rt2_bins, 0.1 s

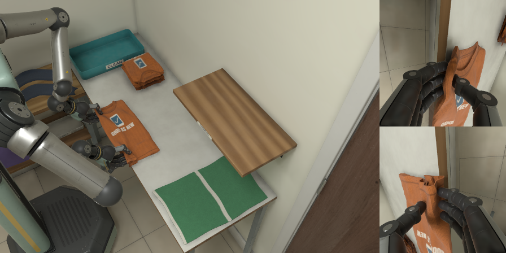R 390 -148 774, 65 0 -76, -76 0 -65, 19, tips 0 -37 145, 23 1 147, 0 0 147, -23 0 147. L 392 137 773, 65 0 -76, 76 1 65, 3, tips 0 19 145, 23 0 147, 0 -2 147, -23 1 146. Base. Camera 151 -1064 2130, 33 53 -78, 85 -53 1

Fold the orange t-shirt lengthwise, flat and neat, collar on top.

0 128 128 128 128 128 128 229 128 130 128 128 128 128 128 128 128 128 128 128 128 128 128 128 128 128 255 128 128 128 128 128 128 128 128 128 128 128 128 128 128 128
